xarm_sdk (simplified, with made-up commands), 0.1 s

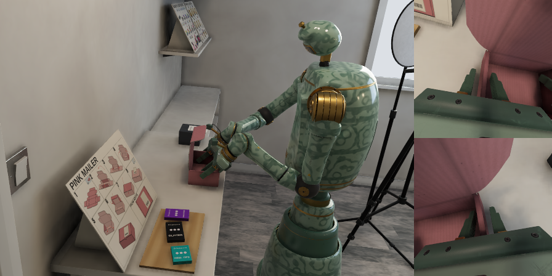R 533 -55 830, 69 5 -72, 10 -99 3, 30. L 477 144 859, 69 5 -73, 9 -100 2, 33. Base. Camera 269 1468 1551, 14 -92 -37, -98 -18 7
right.set_servo_cartesian([533.0, -55.5, 829.7, 177.7, -43.7, 7.5])
right.set_gripper_position(235)
left.set_servo_cartesian([477.0, 144.1, 859.5, 178.5, -43.4, 6.0])
left.set_gripper_position(255)
base.move(0.0, 0.0, 0.0)

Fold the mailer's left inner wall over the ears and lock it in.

right.set_servo_cartesian([527.4, -56.0, 838.3, 179.8, -44.1, 4.8])
right.set_gripper_position(280)
left.set_servo_cartesian([478.0, 146.7, 888.6, 173.5, -40.9, 8.9])
base.move(0.0, 0.1, 0.0)
